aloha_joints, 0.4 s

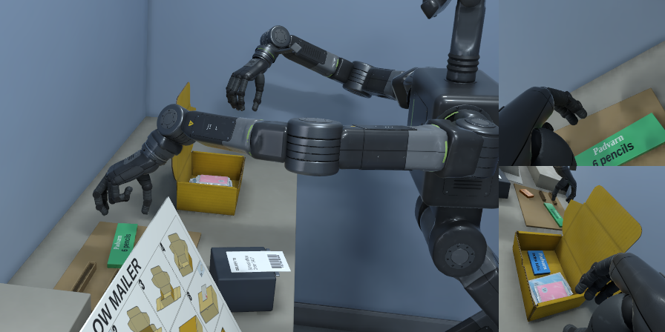R joints 65 67 -41 92 109 -74 -26, 492 -317 1023, -1 24 -97, 66 73 17, 39, tips 15 20 125, 21 74 125, 4 74 125, -12 75 121, -28 77 109. L joints 97 24 -102 59 67 -58 56, 706 192 921, 1 1 -100, -98 -19 -1, 67, tips 15 -6 124, 24 -88 125, 6 -88 126, -10 -41 66, -21 -39 60. Torso joints 262. Base. Camera 404 1346 1502, 4 -93 -37, -99 -7 8
[1.690, 0.420, -1.773, 1.030, 1.165, -1.013, 0.977, 0.70, 0.015, -0.006, 0.124, 0.024, -0.088, 0.125, 0.006, -0.088, 0.126, -0.010, -0.041, 0.066, -0.021, -0.039, 0.060, 1.133, 1.166, -0.723, 1.605, 1.901, -1.289, -0.448, 0.41, 0.015, 0.020, 0.125, 0.021, 0.074, 0.125, 0.004, 0.074, 0.125, -0.012, 0.075, 0.121, -0.028, 0.077, 0.109, 0.262, 0.000, 0.000, 0.000]

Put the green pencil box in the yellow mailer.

[1.694, 0.406, -1.802, 1.001, 1.182, -0.981, 0.973, 0.70, 0.015, -0.006, 0.124, 0.024, -0.088, 0.125, 0.006, -0.088, 0.126, -0.010, -0.041, 0.066, -0.021, -0.039, 0.060, 1.131, 1.166, -0.724, 1.605, 1.901, -1.288, -0.449, 0.41, 0.015, 0.020, 0.125, 0.021, 0.074, 0.125, 0.004, 0.074, 0.125, -0.012, 0.076, 0.121, -0.028, 0.078, 0.109, 0.263, 0.000, 0.000, 0.000]
